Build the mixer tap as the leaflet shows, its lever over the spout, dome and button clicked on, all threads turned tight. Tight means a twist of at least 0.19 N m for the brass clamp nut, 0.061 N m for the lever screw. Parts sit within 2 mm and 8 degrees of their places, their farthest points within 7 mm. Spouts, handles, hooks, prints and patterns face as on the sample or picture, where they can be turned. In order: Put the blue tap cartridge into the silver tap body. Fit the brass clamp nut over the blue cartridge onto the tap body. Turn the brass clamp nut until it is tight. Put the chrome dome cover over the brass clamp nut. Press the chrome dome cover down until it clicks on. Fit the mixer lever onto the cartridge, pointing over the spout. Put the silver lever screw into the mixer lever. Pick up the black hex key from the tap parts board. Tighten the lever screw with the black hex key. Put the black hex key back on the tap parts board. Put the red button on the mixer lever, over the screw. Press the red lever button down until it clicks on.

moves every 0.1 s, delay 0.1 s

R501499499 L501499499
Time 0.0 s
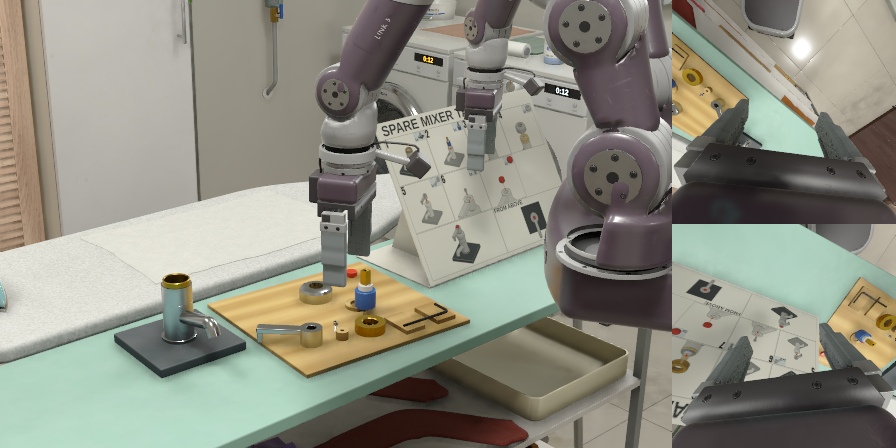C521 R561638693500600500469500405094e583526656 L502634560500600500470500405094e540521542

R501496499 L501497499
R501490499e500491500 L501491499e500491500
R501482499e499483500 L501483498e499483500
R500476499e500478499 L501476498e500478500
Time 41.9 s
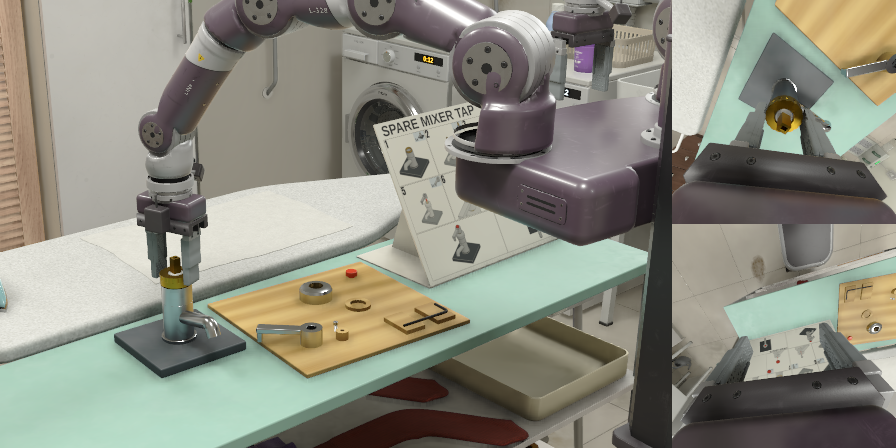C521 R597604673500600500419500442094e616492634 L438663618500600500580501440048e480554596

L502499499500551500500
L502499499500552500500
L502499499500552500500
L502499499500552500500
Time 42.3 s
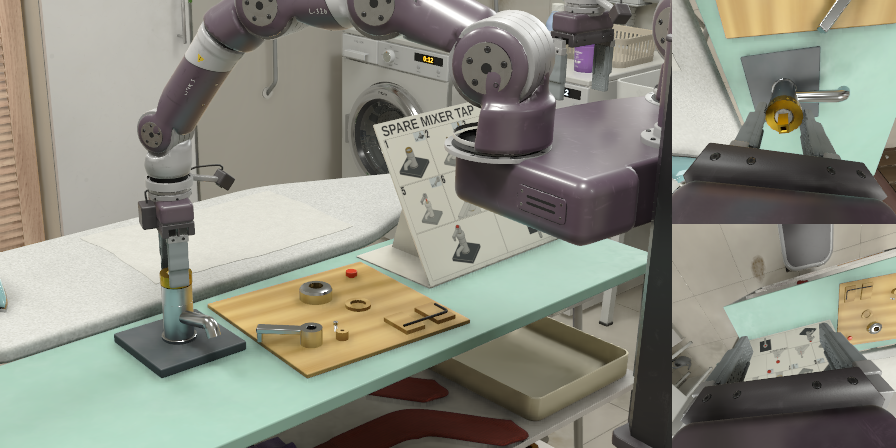C521 R597604673500600500419500442094e616492634 L437663618500600500526500403048e480554596

L502499498501552500500
L502499498501551500500
L502499498501552500500
Re499501501 L502499498500552500500e497499502
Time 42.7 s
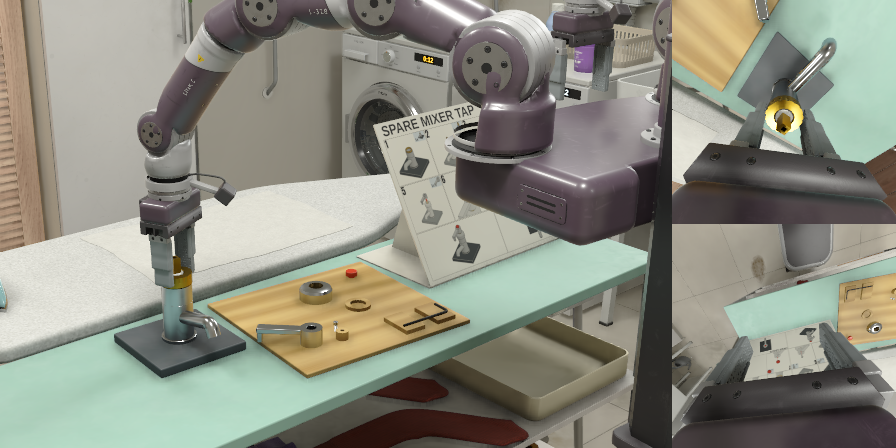C521 R597604673500600500419500442094e617492634 L437663618500600500451500413049e480554597

L502499498500552500500
L502499498500551500500
L501499498500551500500
L501499498500552500500
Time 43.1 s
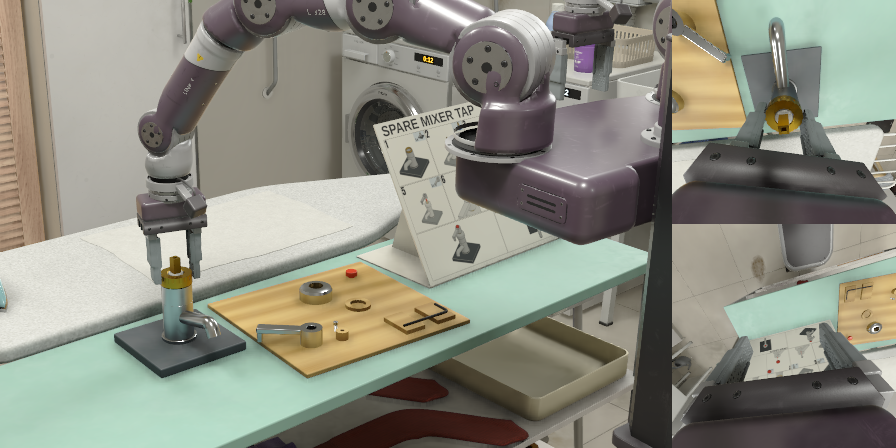C521 R597604673500600500419500442094e617492634 L438663618500600500402500481048e480554597

L501499498500552500500
L501499498500552500500
L501499498500552500500
L501499498500552500500
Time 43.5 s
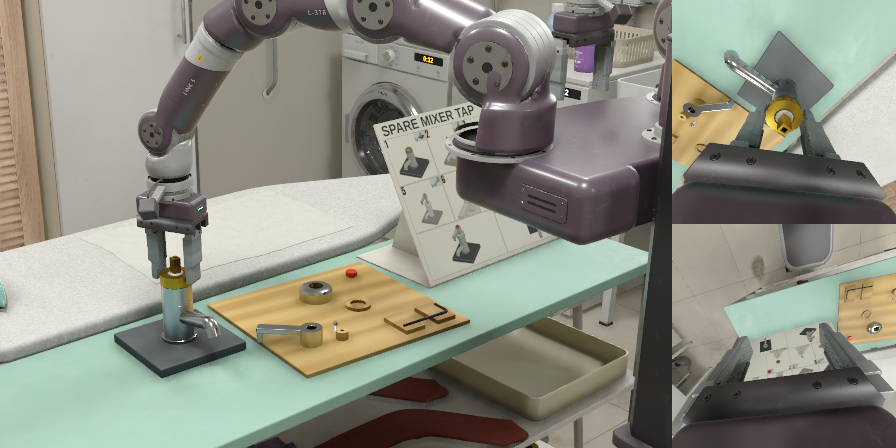C521 R597604673500600500419500442094e617492634 L438663618501600500412501547048e480554597

L501499498500552501500
L501499498500552501500
L501499498500551500500
L501499499500546500500
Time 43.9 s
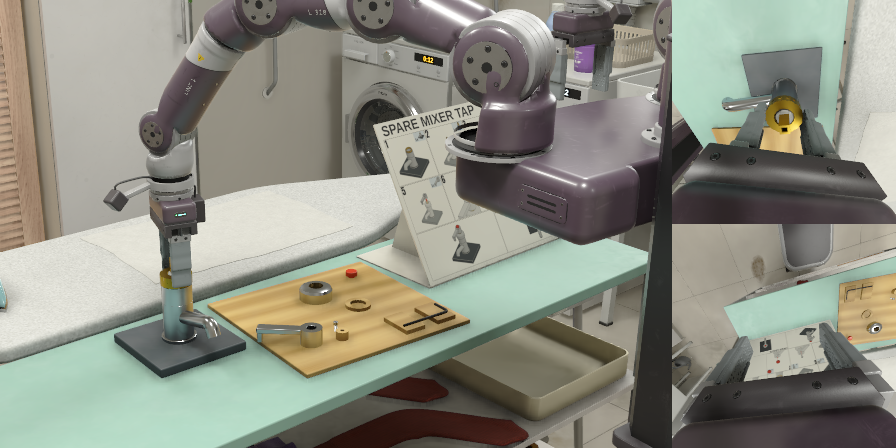C521 R597604673500600500419500442094e617492634 L438663618500600499480501598048e480554597

L501499499500537500500
L501499499501525500500
hold
hold
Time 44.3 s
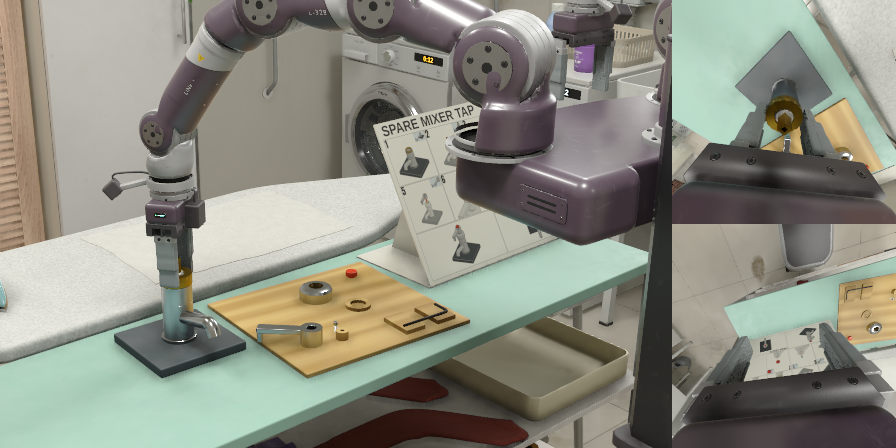C521 R597604673500600500419500442094e616492634 L438663618500600499527501596048e480554597

L501499499500500500500
hold
hold
L501499499501500500510
L501499499501500500509
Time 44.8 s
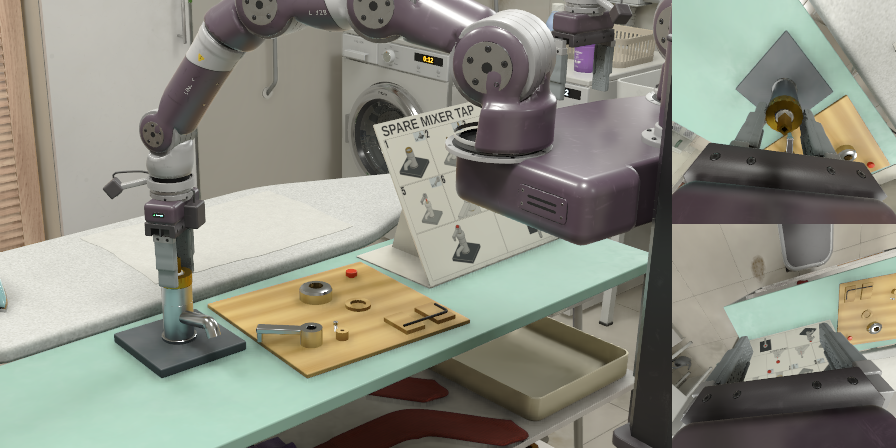C521 R597604673500600500419500442094e616492634 L438663618500600499527501596059e480554597

hold
hold
L501499500500494500500
L501499500500483500500
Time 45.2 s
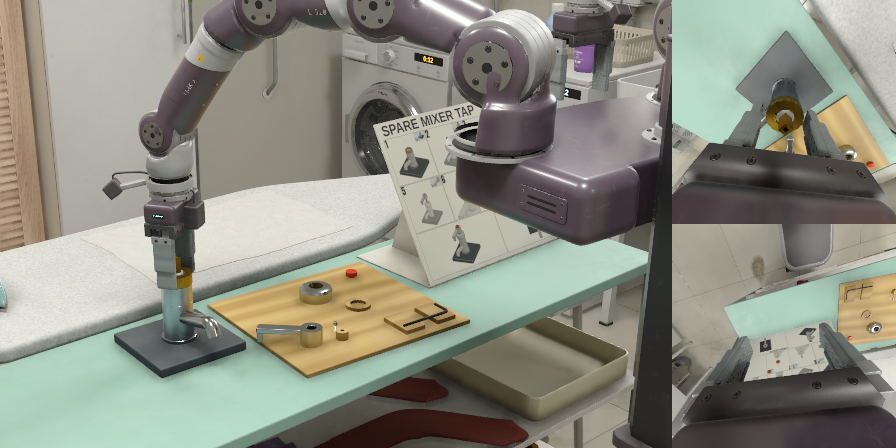C521 R597604673500600500419500442094e616492634 L438663618500600500524500597057e480554597

L501498500500470500500
L501498500499458500500
L501499500499451500500
L501499500500449500500
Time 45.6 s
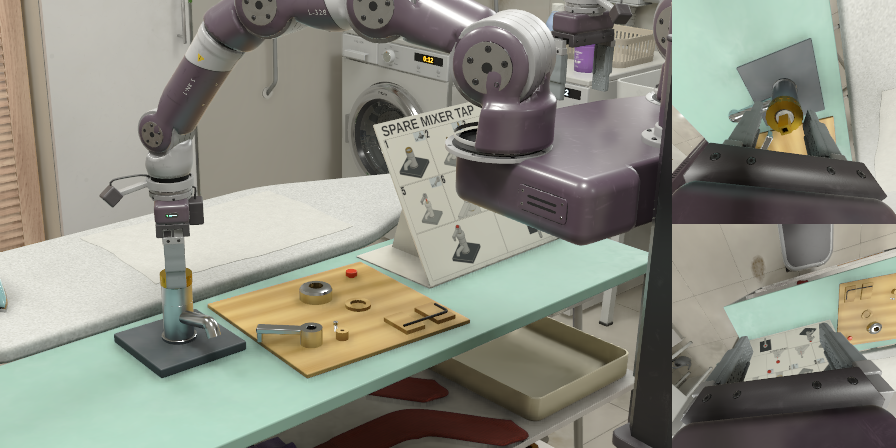C521 R597604673500600500419500442094e616492634 L438663618501600499466501594057e480554597

L501499499500449500500
L501499499500449500500
L501499499500449500500
L500498500499449500500
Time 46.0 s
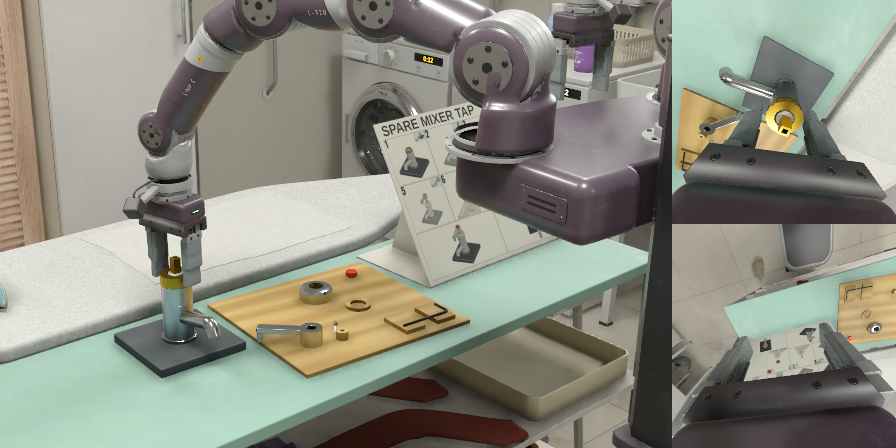C521 R597604673500600500419500442094e616492634 L438663618501600500410501544057e480554597

L500499500499450500500
L501499500500449500500
L501499499500449500500
L501498499500450500500
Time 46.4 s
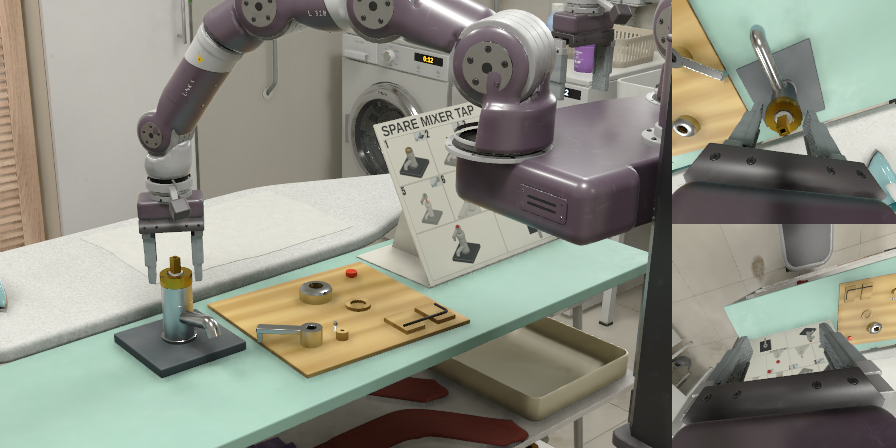C521 R597604673500600500419500442094e616492634 L438663618501600500402501478057e480555597

L501499499500450500500
L501499499500449500500
L501499499500449500500
L501498499500450500500
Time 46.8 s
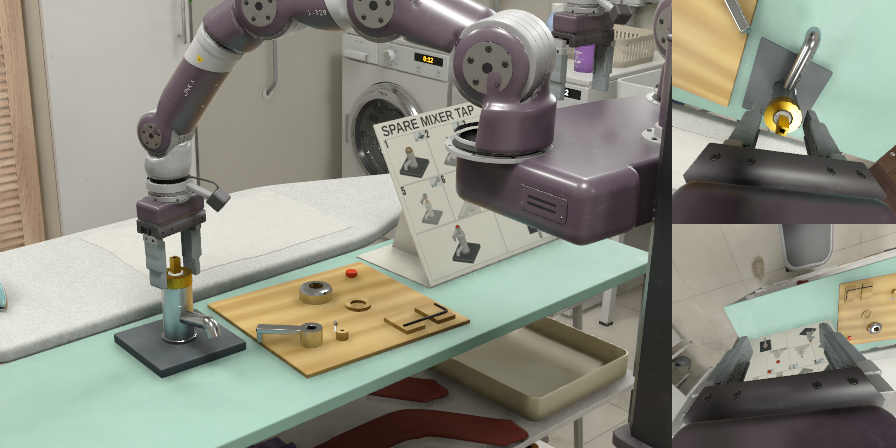C521 R597604673500600500419500442094e616492634 L437663618500600500454501411057e480554597

L502499499500450500500
L502499500500449500500
L502499500500449500500
L501499499500450500500
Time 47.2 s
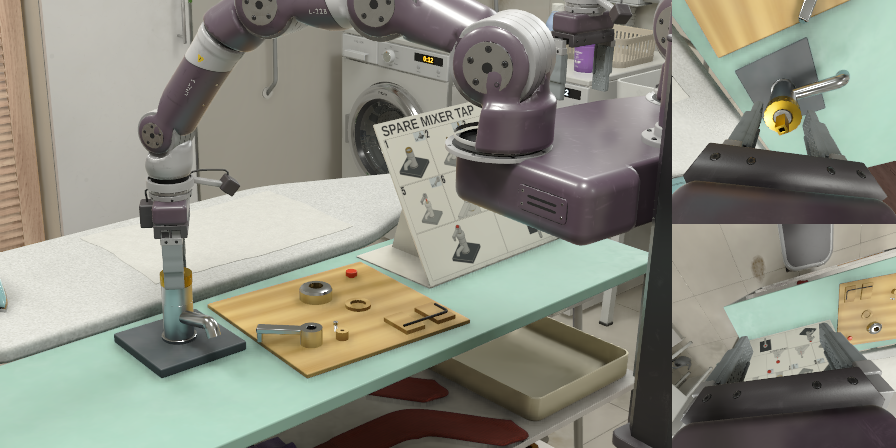C521 R597604673500600500419500442094e616492634 L438663618500600500519500402057e480554597

L501499499500450500500
L502499499500449500500
L502499500500454500500
L502499500500463500500
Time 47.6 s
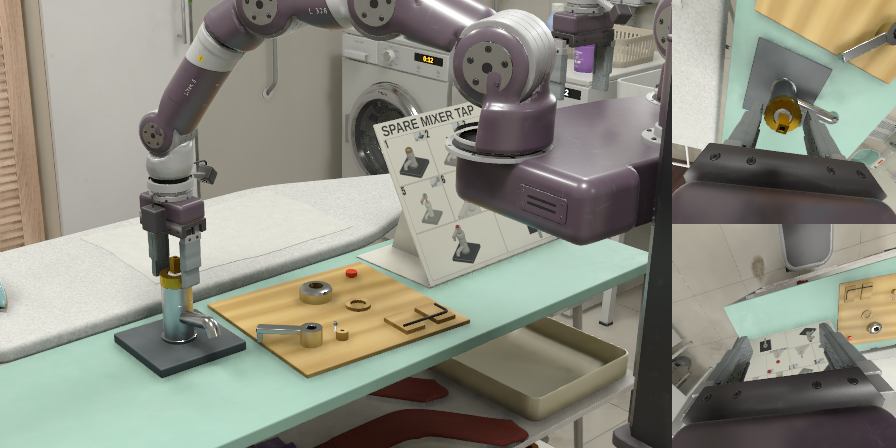C521 R597604673500600500419500442094e616492634 L438663617500600500586500448057e480554597

L501499500500477500500
L501498500500490500500
hold
L501499499
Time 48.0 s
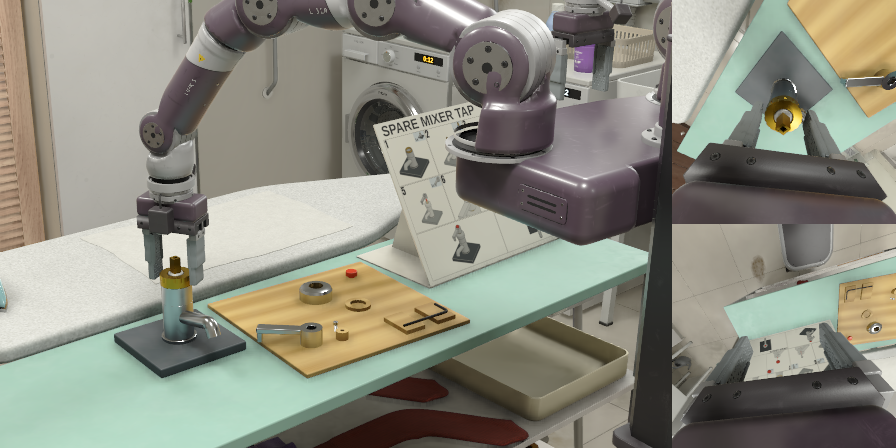C521 R597604673500600500419500442094e616492634 L438663618500600500595500468057e480554597

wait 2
L501499500500500500460
L501499500500500500460
L501499500500500500460
L502499499500500500490
